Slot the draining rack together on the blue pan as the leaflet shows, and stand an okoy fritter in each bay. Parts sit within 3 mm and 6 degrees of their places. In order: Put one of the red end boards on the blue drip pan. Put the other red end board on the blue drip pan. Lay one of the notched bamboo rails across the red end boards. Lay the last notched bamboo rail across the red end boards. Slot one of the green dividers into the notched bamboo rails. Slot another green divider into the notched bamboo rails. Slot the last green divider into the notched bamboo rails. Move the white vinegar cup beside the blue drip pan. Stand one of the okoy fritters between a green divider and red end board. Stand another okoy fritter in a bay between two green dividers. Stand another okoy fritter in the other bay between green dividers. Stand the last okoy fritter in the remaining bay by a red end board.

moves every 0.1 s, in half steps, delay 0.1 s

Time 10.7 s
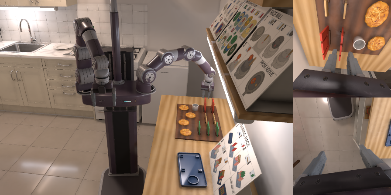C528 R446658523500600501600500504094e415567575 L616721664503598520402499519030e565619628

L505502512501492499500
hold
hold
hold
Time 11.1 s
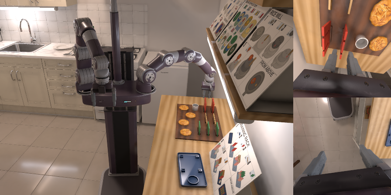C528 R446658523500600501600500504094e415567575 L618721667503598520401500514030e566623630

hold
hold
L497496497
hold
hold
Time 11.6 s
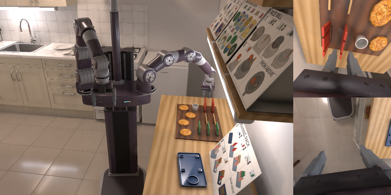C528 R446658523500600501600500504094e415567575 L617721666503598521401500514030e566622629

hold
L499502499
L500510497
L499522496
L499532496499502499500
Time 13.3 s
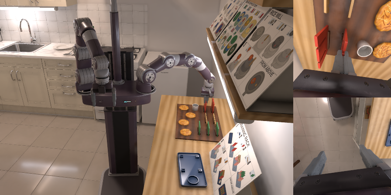C528 R446658523500600501600500504094e415567575 L617732665503598520401500514005e568631630

L499490499
L499478499
L499460499
L497446494
L490446477499506499500
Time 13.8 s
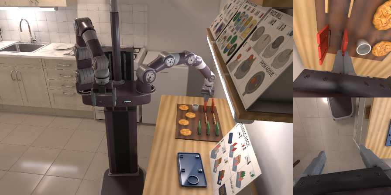C528 R446658523500600501600500504094e415567575 L617728665503598520401500514005e567627629

L483454454500512500500
L474466426500518500500
L469474406499522501500
L466478396500526503500
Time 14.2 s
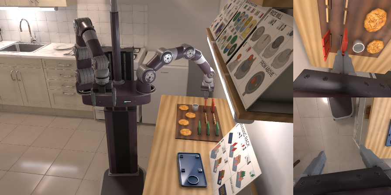C528 R446658524499600501600500504094e415567575 L614718656506598520403502523004e564614624

L466480393500526503500
L466480393499526501500
L466482393499526501500
L463484393499528501500
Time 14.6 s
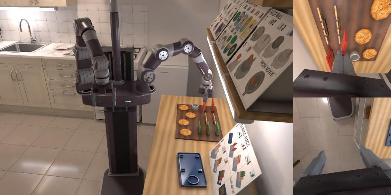C528 R446658523499600501600501504094e415567575 L607714633510598519409501541004e559602611

L463486393499528501500
L466490393499526501500
L464494392499526501500
L464498392499528501500
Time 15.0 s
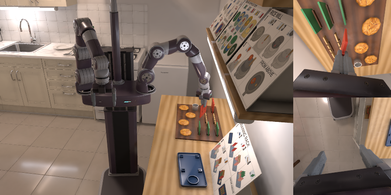C528 R446658523499600501600500504094e415567575 L600710610513598517419501559004e553596598

L464500392499528501500
L464500392499528501500
L463500393499528501500
L463504393499528501500
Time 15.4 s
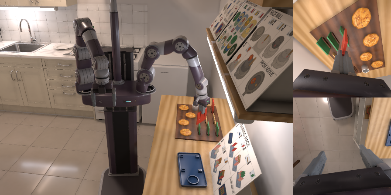C528 R446658523499600501600501504094e415567575 L592710587516598515433500574004e547594586

L466506393497528500500
L466510393499526501500e490506441
L466514393499526501500e490512439
L466518393499528501500e486518440
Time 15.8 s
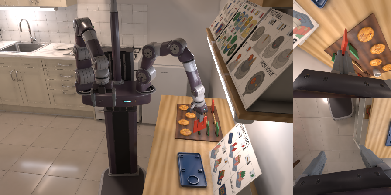C528 R446658523500600501600500504094e415566574 L585711563518598511449500586004e543594573

L464518395499528501500e485522441
L464516395497528500500e483522440
L463518393497528500500e483524440
L463518393499526501500e483528440
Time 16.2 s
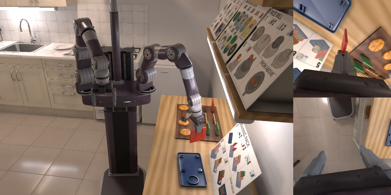C528 R446658523500600501600500504094e415567575 L577716540520598507468499595004e539599560

L466516393499526501500e482530441
L464516395497528500500e479530444
L466518396497528500500e479534444
L468520405499524501500e483536448
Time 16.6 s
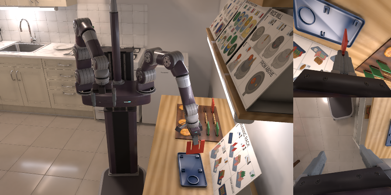C528 R446658523500600501600500504094e415567575 L569720517521598503488499599004e534605547

L472520418499520501500
L480518445497514500500
L489514473499508499500
L495506491
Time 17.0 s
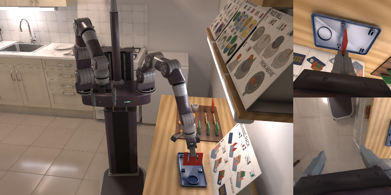C528 R446658523500600501600500504094e415567575 L563725499521598500503499600004e531612537

L496500498
L499498501499502501500
L499498501
L499498501500500500500
